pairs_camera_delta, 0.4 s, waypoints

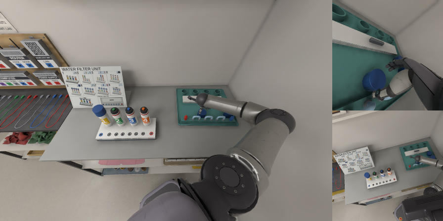R 260 -5 770, 0 62 78, 77 -49 40, 68, tips 12 -1 105, 20 80 105, 5 79 105, -8 34 56. Base. Head -31 52. Camera 674, 0 -62 -78

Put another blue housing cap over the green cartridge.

position x=-1 y=+14 z=+24 rotation rx=+0.4 ry=+0.3 rz=-0.3 thumb thumb_x=+0 thumb_y=+0 thumb_z=+0 index index_x=+0 index_y=+0 index_z=+0 middle middle_x=+0 middle_y=+0 middle_z=+0 ring ring_x=+0 ring_y=+0 ring_z=+0 | base forward=+0 left=+0 turn_left=+0.0
